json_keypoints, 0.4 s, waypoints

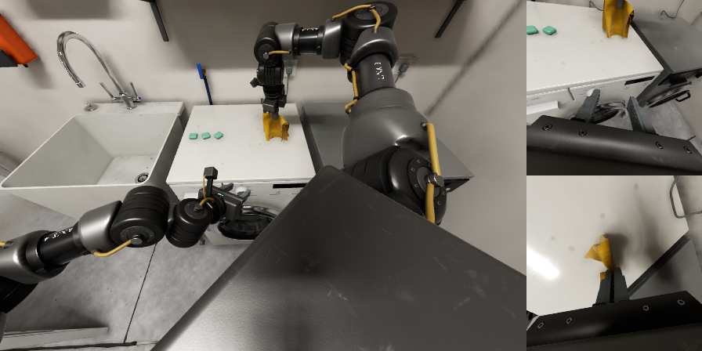R 509 -574 124, 11 -30 -95, 31 -89 32, 3. L 357 -221 103, 25 -78 -58, -95 -31 0, 50. Camera 101 -56 556, 42 -45 -79, -73 -68 0
{"right": {"points": [496.1, -537.9, 237.5, 505.7, -564.0, 120.2, 512.9, -584.7, 127.6]}, "left": {"points": [326.9, -128.2, 172.7, 324.1, -232.3, 103.6, 390.4, -210.4, 103.2]}}

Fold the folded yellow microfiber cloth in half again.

{"right": {"points": [494.4, -530.5, 232.2, 500.7, -548.1, 113.2, 507.8, -568.2, 118.6]}, "left": {"points": [326.7, -128.3, 172.7, 324.0, -232.4, 103.6, 390.3, -210.5, 103.3]}}
